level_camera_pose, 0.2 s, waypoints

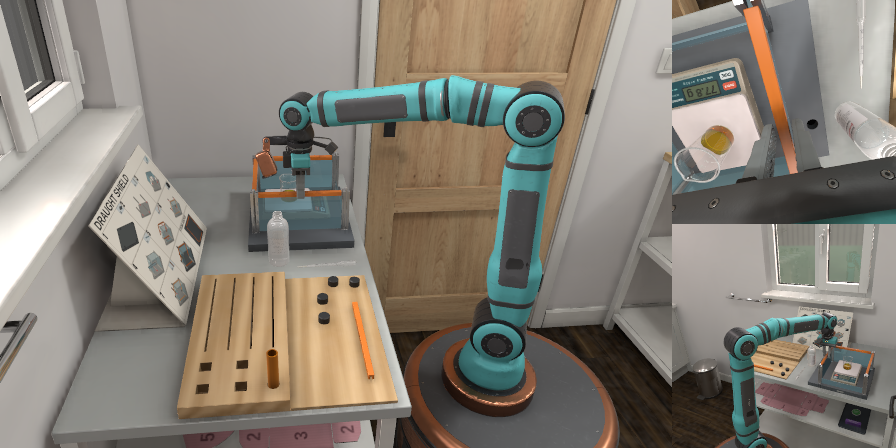R -81 628 1256, 0 100 0, 11 0 -99, 20. Base. Camera 1572, 1 50 87, 100 -2 0
R480657564500600500511500401020 B500500500

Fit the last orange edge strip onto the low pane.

R480657564500600500510500401021
